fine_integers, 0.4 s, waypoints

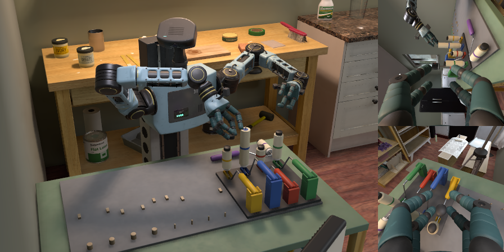R 535 -83 225, 72 18 -67, 24 -97 0, 29, tips 19 -23 131, 19 23 131, -19 18 134, -19 -18 134. L 363 310 177, 49 -87 -1, -2 0 -100, 34, tips 18 26 131, 19 -25 130, -19 -25 131, -19 25 131. Base. Camera 1610 -910 950, -76 46 -46, 53 85 -1
53515,-8274,22533,-27606,-3370,-12306,2934,1866,-2271,13104,1857,2283,13082,-1857,1788,13379,-1857,-1797,13391,36332,30968,17703,-5282,19417,-19318,3449,1837,2582,13060,1857,-2488,13042,-1857,-2526,13073,-1857,2535,13059,0,0,0

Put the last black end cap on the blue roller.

51057,-176,24483,-28053,-1861,-12636,2889,1866,-2267,13108,1857,2218,13084,-1857,714,13075,-1857,-805,13125,36320,31005,17690,-5280,19420,-19321,3519,1836,2587,13056,1857,-2497,13036,-1857,-2535,13067,-1857,2545,13053,-1,4,2
